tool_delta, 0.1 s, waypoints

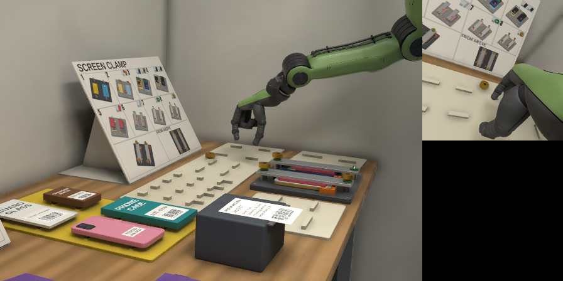R 101 270 1363, -13 99 -4, -76 -7 65, 30, tips 15 14 124, 15 75 125, 6 43 74, -10 40 66. Base. Camera 345, 1 20 98, 100 -4 0

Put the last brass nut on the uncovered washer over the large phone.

R501556504501493502495t500501500i500496500m500500500r500500499 B500500500
